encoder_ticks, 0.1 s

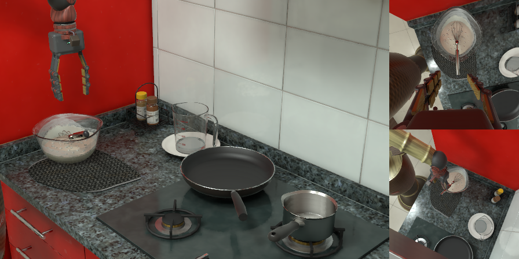R joints -54 -23 70 77 -4 57 -68, 322 367 267, 4 -6 -100, 83 56 0, 73. Torso joints 392. Camera 771 -1302 898, -5 91 -41, 100 5 0
1436,1786,2849,2920,1997,2701,1275,73,392

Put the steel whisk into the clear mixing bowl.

done
